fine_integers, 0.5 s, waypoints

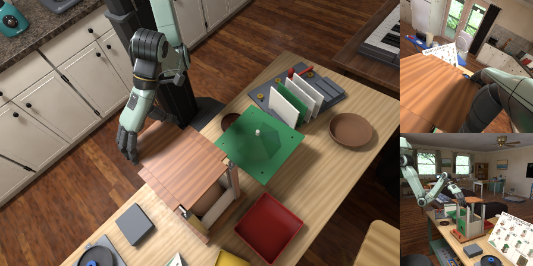R 384 -437 342, 18 -7 -98, -13 -99 4, 115, tips 20 -24 141, 28 135 143, 5 129 146, -16 134 141. Base. Camera 770 -559 915, -43 31 -85, 78 60 -18
38448,-43728,34174,30658,-1882,2882,11520,1975,-2370,14113,2756,13546,14268,531,12937,14618,-1603,13356,14051,0,0,0

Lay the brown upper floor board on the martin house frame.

38587,-43388,33961,30752,-1798,2899,11520,1671,179,14711,2652,10958,14964,674,11961,14796,-1622,12468,14351,2,1,2
